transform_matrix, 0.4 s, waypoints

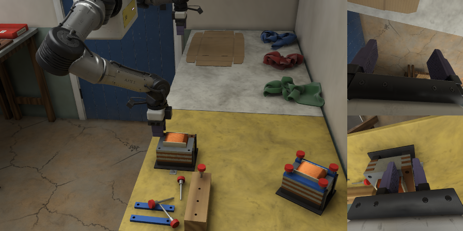R 274 -449 91, 0 0 -100, 3 100 0, 28. L 263 364 179, 0 0 -100, 0 -100 0, 94. Base. Camera 488 -1437 793, -13 83 -54, 99 13 -4
right matrix: -1.000 0.030 0.001 0.274 0.030 1.000 0.000 -0.449 -0.001 0.000 -1.000 0.091; gripper: 0.028
left matrix: 1.000 0.000 -0.001 0.263 0.000 -1.000 0.000 0.364 -0.001 0.000 -1.000 0.179; gripper: 0.094
base: 0.000 0.000 0.000

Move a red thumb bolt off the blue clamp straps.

right matrix: -0.998 -0.059 0.002 0.263 -0.059 0.998 0.000 -0.487 -0.002 0.000 -1.000 0.109; gripper: 0.036
left matrix: 1.000 0.000 -0.001 0.262 0.000 -1.000 0.000 0.364 -0.001 0.000 -1.000 0.179
